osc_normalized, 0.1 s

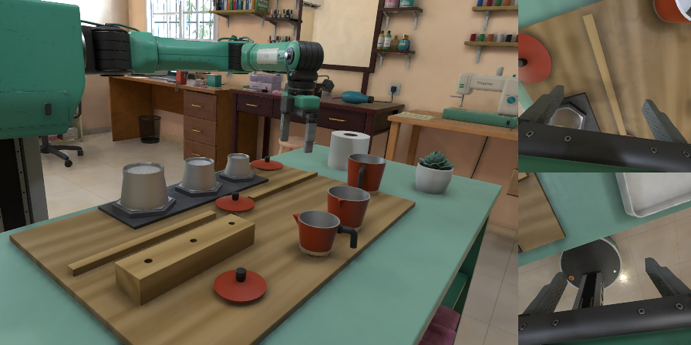R 380 -196 267, 1 0 -100, 0 -100 0, 110. L 489 549 128, 0 -1 -100, 95 -30 0, 110. Base. Camera 1099 -144 337, -69 65 -31, 67 74 6

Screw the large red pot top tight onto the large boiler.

[0.000, 0.000, 0.000, 0.000, 0.000, 0.000, -1.00, 0.098, 0.091, 0.012, -0.001, -0.005, 0.030, -1.00, 0.000, 0.000, 0.000]
